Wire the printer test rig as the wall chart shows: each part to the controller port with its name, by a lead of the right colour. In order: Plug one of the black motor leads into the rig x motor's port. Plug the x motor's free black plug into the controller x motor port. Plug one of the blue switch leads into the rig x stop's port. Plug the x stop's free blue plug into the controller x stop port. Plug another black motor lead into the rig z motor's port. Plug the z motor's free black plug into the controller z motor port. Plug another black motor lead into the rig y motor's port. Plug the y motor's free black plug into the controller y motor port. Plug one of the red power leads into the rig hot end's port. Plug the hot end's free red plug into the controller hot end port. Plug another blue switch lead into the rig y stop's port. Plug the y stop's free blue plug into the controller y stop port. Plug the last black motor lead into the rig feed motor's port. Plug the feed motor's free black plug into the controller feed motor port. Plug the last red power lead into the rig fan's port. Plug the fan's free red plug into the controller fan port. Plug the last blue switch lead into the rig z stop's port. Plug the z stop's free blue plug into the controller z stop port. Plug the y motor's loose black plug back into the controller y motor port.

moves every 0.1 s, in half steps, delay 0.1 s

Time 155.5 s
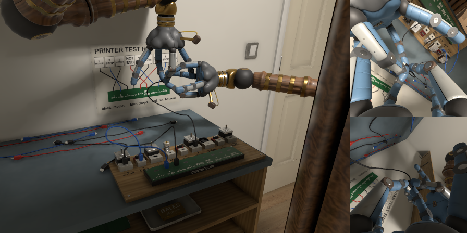C521 R497548475401500487500400500008t500486677i637500665m501514678r363500665e658543433 L493545473497600505545505411008t500513677i616500677m501486675r384500677e423492396

Ri492500505r508500505
Rt500522486i492500505r508500505 L498498496502500498500t500495497i499500500m499506497
Ri492500505r508500505 L496498496504500490500t500498499i499500500m500502499
Ri491500505r509500505 L494500496508500478500t500501500i501500500m500499500
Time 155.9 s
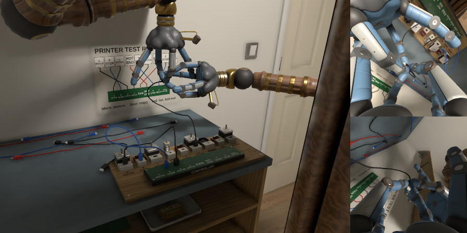C521 R497548475401500487500400500008t500486677i626500672m501514678r374500672e658543433 L493545473499600506545506411008t500513677i615500677m501486675r384500677e422494394

L492502492517502460500i501500500
Ri494500503r505500502 L488504492525504444500e466592383
Ri496500502r504500501 L486506492527504436500e482610370
L488506492529504433500e506618370
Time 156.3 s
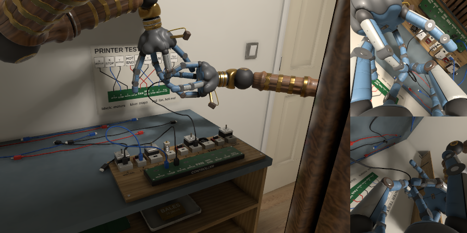C521 R497548475401500487500400500008t500486678i618500676m501514678r382500676e658542433 L492546473531593519544503410011t500515677i617500677m501484676r384500677e416512372

L490508494529504433500e522610378
L492508498529504435500t500499500m500501500e546606397
L494510498529504435500e572608417
L494512498527502434500
